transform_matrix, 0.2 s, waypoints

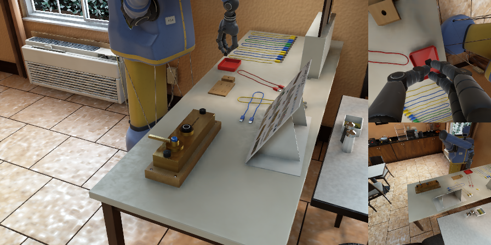R 534 -17 114, -15 17 -97, -98 6 16, 0, tips 0 -10 176, 15 12 179, -15 7 177. Base. Camera 1611 -1585 816, -57 64 -52, 75 66 -1
matrix: -0.087 -0.984 -0.152 0.534 -0.984 0.062 0.167 -0.017 -0.155 0.165 -0.974 0.114; gripper: 0.000; thumb: 0.000 -0.010 0.176; index: 0.015 0.012 0.179; middle: -0.015 0.007 0.177
base: 0.000 0.000 0.000

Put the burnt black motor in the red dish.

matrix: -0.088 -0.984 -0.153 0.534 -0.984 0.061 0.169 -0.017 -0.157 0.165 -0.974 0.114; thumb: 0.000 -0.008 0.175; index: 0.015 0.007 0.177
base: -0.005 0.018 0.000
